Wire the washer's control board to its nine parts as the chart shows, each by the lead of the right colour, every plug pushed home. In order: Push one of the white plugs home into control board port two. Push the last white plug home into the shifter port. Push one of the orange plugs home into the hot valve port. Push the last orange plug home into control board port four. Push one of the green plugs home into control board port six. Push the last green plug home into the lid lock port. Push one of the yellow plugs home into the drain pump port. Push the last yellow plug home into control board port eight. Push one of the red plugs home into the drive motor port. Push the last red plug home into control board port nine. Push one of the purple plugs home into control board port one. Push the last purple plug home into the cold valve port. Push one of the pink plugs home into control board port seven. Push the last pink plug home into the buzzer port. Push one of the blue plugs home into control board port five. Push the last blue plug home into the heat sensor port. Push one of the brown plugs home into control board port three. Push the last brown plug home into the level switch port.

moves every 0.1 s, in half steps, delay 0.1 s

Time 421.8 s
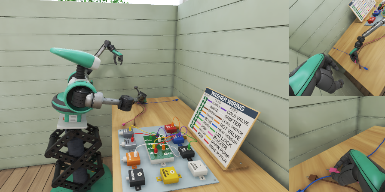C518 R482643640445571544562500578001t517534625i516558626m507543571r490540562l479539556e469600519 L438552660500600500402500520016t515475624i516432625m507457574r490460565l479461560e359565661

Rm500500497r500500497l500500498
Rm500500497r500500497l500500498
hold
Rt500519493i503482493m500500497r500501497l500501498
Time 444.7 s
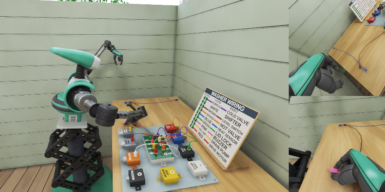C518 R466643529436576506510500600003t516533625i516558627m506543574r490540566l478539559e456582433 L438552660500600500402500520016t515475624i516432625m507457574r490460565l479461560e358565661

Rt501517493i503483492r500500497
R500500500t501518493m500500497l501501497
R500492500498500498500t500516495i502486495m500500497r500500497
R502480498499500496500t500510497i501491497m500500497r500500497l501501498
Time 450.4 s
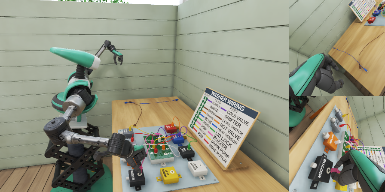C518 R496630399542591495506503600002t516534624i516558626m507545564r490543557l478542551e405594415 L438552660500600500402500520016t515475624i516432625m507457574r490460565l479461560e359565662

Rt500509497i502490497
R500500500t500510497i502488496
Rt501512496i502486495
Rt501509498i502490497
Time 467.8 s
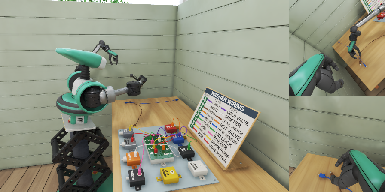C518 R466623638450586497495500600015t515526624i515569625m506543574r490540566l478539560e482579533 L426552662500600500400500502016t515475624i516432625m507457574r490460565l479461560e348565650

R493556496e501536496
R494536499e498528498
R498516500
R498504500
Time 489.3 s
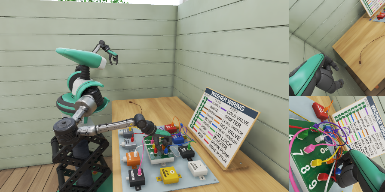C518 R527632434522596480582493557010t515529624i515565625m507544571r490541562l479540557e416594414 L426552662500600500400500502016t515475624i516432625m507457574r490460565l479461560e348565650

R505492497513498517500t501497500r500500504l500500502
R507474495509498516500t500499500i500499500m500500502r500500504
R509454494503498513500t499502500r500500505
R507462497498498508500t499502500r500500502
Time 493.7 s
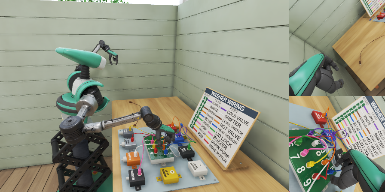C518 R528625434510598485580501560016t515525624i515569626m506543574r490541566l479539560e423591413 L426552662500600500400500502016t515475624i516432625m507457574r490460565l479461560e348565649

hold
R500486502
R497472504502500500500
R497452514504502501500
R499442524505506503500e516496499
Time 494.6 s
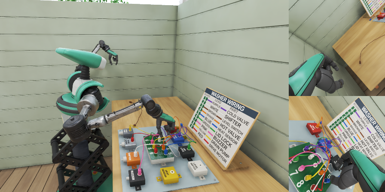C518 R529611446502600496587500550016t515525624i515569626m506543574r490541566l479539560e432588413 L426552662500600500400500502016t515475624i516432625m507457574r490460565l479461560e348565650

R534488611536534515500
R542492615534532513500
R552496615529528508500e572486515
R562500615525522505500e580486520
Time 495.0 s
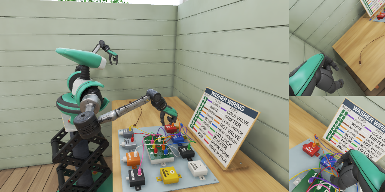C518 R535609469493598520596501529016t515525624i515569626m506543574r490541566l479539560e445584415 L426552662500600500400500502016t515475624i516432625m507457574r490460565l479461560e348565650

R569506612522520502500e584482529
R574516607520518502500
R580534598518518502500
R586546589518516502500
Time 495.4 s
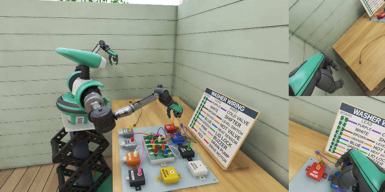C518 R549611492493593535599501516016t515525624i515569626m506543574r490541566l479539560e462580422 L426552662500600500400500502016t515475624i516432625m507457574r490460565l479461560e348565650

R582558580516514499500
R573564570515514499500
R552568556513512498500
R530566541511510498500
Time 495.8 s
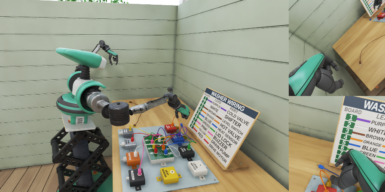C518 R564622509495589546600502507016t515525624i515569626m506543574r490541566l479539560e476579433 L426552662500600500400500502016t515475624i516432625m507457574r490460565l479461560e348565650

R514552523507508497500
R503534513505506497500
R501516504
Re504496503
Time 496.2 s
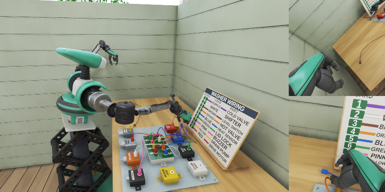C518 R567632514498587550600501502016t515525624i515569626m506543574r490541566l479539560e478581435 L426552662500600500400500502016t515475624i516432625m507457574r490460565l479461560e348565650

R500500498
hold
hold
R500500500
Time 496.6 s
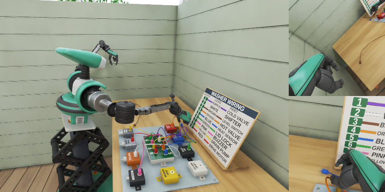C518 R567632514499587550600501502016t515525624i515569626m506543574r490541566l479539560e478580435 L426552662500600500400500502016t515475624i516432625m507457574r490460565l479461560e348565650

hold
R502500500
hold
R500500500
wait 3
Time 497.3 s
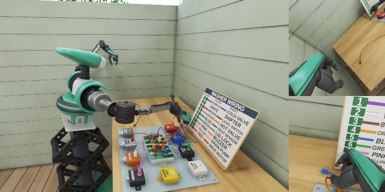C518 R567632514499587550600501502016t515525624i515569626m506543574r490541566l479539560e478580435 L426552662500600500400500502016t515475624i516432625m507457574r490460565l479461560e348565650

R501504506
R501510515
R501520527500498500500
R501526533500496500500
R501532535
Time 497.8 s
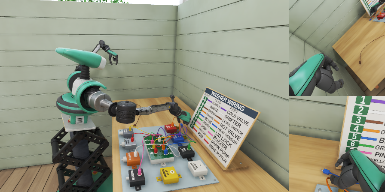C518 R567635518498587550600501503016t515525624i515569626m506543574r490541566l479539560e481580437 L426552662500600500400500502016t515475624i516432625m507457574r490460565l479461560e348565650

R502532529
R502528521t500501500
R500524512500498498500
R501516506
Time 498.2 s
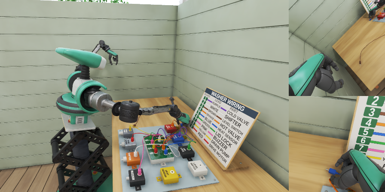C518 R568641523498587550600501504017t513524624i515569626m506543574r490541566l479539560e483582441 L426552662500600500400500502016t515475624i516432625m507457574r490460565l479461560e348565650

R501512504500500500500t502502500
Rt503502500
hold
Rt504503500
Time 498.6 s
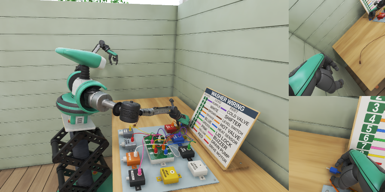C518 R568643523497587550600500504017t514525624i515569626m506543574r490541566l479539560e483582441 L426552662500600500400500502016t515475624i516432625m507457574r490460565l479461560e348565650

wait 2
R500506502t504503500
R500508502
hold
R501506504
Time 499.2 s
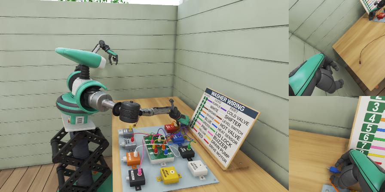C518 R567643523497587550600500505016t515525624i515569626m506543574r490541566l479539560e483582441 L426552662500600500400500502016t515475624i516432625m507457574r490460565l479461560e348565650

hold
hold
R501510504
R501512504
R501512504
Ri500499499
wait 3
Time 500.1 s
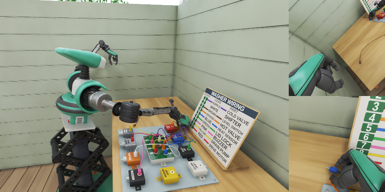C518 R567643523497586550600501505015t516526624i515568625m506543574r490541566l479539560e483582441 L426552661500600500400500502016t515475624i516432625m507457574r490460565l479461560e348565650

R503512507t500505500i500497500
R504512509
R504512511t499500500i500497500
Ri500497501
Rt501500500i500497501
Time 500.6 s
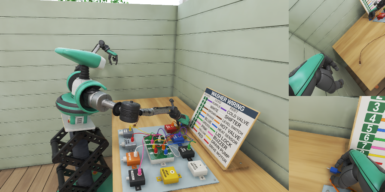C518 R568643523497586550600501505014t513525624i515565625m506543574r490541566l479539560e484582442 L425552661500600500400500502016t515475624i516432625m507457574r490460565l479461560e348565650

Ri500496500
Ri501493499
Rt502501500i501493499
Ri500495500
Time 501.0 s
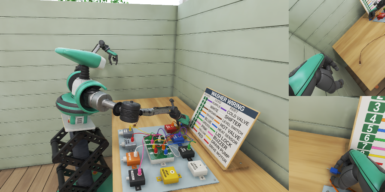C518 R568643523497586550600501505012t513524624i516558625m506543574r490541566l479539560e484582442 L426552661500600500400500502016t515475624i516432625m507457574r490460565l479461560e348565650

Ri500496500
Ri500496500
Rt502506500i500498500
R501508504t503501501i499515500
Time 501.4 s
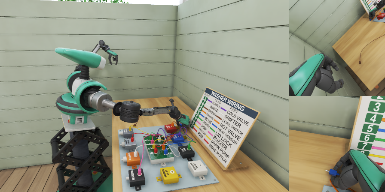C518 R568643523497586550600501505010t513524624i516554625m506543574r490541566l479539560e484582442 L426552661500600500400500502016t515475624i516432625m507457574r490460565l479461560e348565650

R500498502t503500501
R502496502
Rt503499500
hold
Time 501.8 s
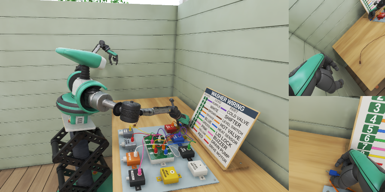C518 R568643524497587550600501505019t513523625i515569625m506544574r490541566l479539560e484582441 L426552662500600500400500502016t515475624i516432625m507457574r490460565l479461560e348565650

R500498502t504501499
hold
hold
Rt503501500
Rt502504500i500496500
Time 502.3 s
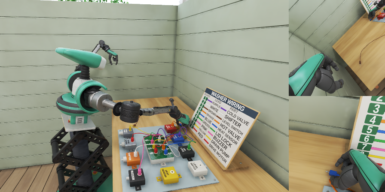C518 R568642523497587550600500504019t515523624i515570625m506544574r490541566l479539560e484582441 L426552662500600500400500502016t515475624i516432625m507457574r490460565l479461560e348565650

Rt501505500i500495500
R501500504t500505500i500495500
Rt500504500i500495500
Rt501504500i500495500
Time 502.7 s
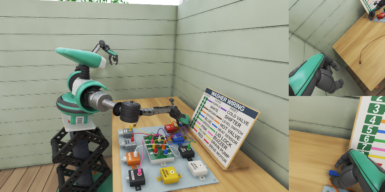C518 R568642524497587550600500504014t513525624i515565626m506544574r490541566l479539560e484582441 L426552662500600500400500502016t515475624i516432625m507457574r490460565l479461560e348565650

Rt502505500i500494500
Rt502506500i500494500
Ri501494500
Rt503506500i501494500
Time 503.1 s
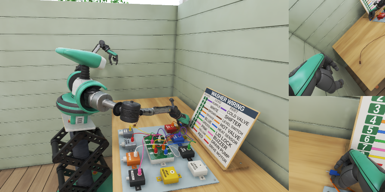C518 R568642524497587550600500504008t512528625i516558626m506544574r490541566l479539560e484582441 L426552662500600500400500502016t515475624i516432625m507457574r490460565l479461560e348565650

Rt503507500i501494500
Rt503507500
Rt503509498i501493498
R500502502t503517496i502485495m500500498r500500497l500500498
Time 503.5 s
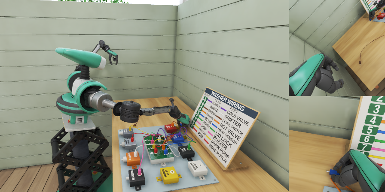C518 R568642524497587550600500504005t512529626i516555627m506544574r490541566l479539560e484582441 L426552662500600500400500502016t515475624i516432625m507457574r490460565l479461560e348565650

R498502500t504523493i503479492m500500497l501500497
R496500497t505523493i504479492m500500497
R497500495t505523493m500500497r500500497l501501497
Ri502480492m500500497
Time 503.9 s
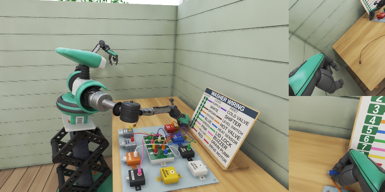C518 R567642523497587550600500504003t511530625i517552626m506544571r490541563l479539557e483582441 L426552662500600500400500502016t515475624i516432625m507457574r490460565l479461560e348565650

R498498498m500500497r500500497l500500498
R498494498t506524493m500500497r500500497l500500498
R498488498
R496480497m500500497r499501497l500501498
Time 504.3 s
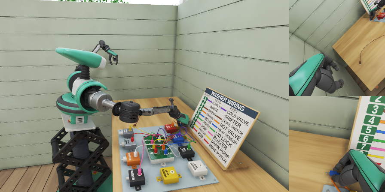C518 R567641523497587550600500504003t510529625i517551626m506544567r491541560l479540554e483582440 L426552662500600500400500502016t515475624i516432625m507457574r490460565l479461560e348565650

R495472495
R493466494m500500497l500501498
R491466494m500501498r500501498
R493474494
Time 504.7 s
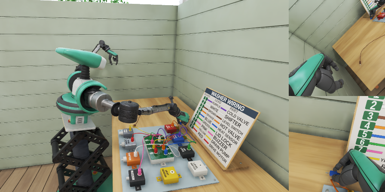C518 R566636522498587550600500504003t510529625i517551626m507544564r490541557l478541552e481581438 L426552662500600500400500502016t515475624i516432625m507457574r490460565l479461560e348565650

hold
hold
hold
R500490502
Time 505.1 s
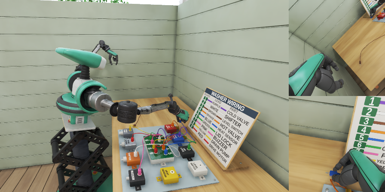C518 R565633521498587550600500504004t510529625i517551626m506545563r490542556l478541551e481581437 L426552662500600500400500502016t515475624i516432625m507457574r490460565l479461560e348565650

R500478500e498488498
R498458489498496500500
R493442476494492499500
R486430450486486499500
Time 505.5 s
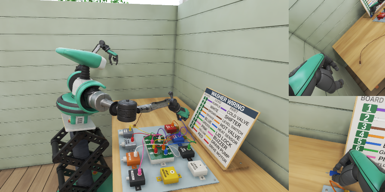C518 R565626519497587548600500507004t510529625i517551625m506545563r490542556l478541551e479578436 L426552662500600500400500502016t515475624i516432625m507457574r490460565l479461560e348565650

R480422429478478498500
R476420409472472496500
R472422398471466494500
R468432389469466494500
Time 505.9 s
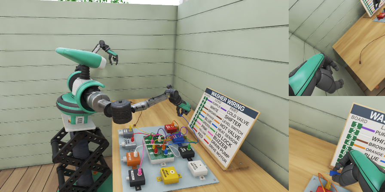C518 R560611502493595532597499524004t510529625i517551625m506545563r490542556l478541551e473577430 L426552662500600500400500502016t515475624i516432625m507457574r490460565l479461560e348565650

R466444385469466492500
R465464381468466489500
R463482374470466488500
R461496372470466486500
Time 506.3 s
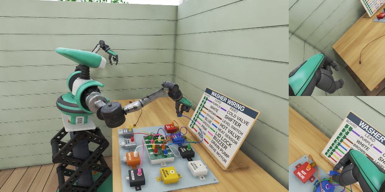C518 R554603478496599510588499547004t510529625i517551625m506545563r490542556l478541551e463579423 L426552662500600500400500502016t515475624i516432625m507457574r490460565l479461560e348565650

R459500369471466484500e439524467
R459502369471466484500e439528471
R458504367473466482500e438528475
R460504367475466481500e434528482
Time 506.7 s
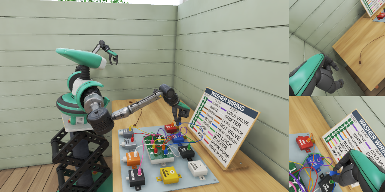C518 R547603450509599491575499566004t510529625i517551625m506545563r490542556l478541551e450584417 L426552662500600500400500502016t515475624i516432625m507457574r490460565l479461560e348565650

R458504367476466479500e438532485
R458504369478466477500
R458508369481466476500
R460520375481466474500
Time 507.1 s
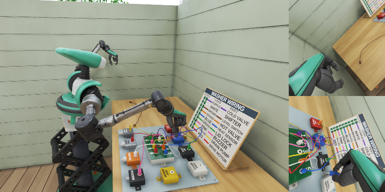C518 R539604423529594481557499582004t510529625i517551625m506545563r490542556l478541551e438590414 L426552662500600500400500502016t515475624i516432625m507457574r490460565l479461560e348565650

R464540386481466474500
R470566408485470474500
R478584430488474477500e468544508
R485586456491480484500e478542510
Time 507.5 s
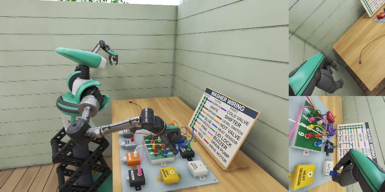C518 R534615404549585481538499592004t510529625i517551625m506545563r490542556l478541551e429598415 L426552662500600500400500502016t515475624i516432625m507457574r490460565l479461560e348565650

R491574476494488491500
R496550491497494495500
R499530496
R500512500
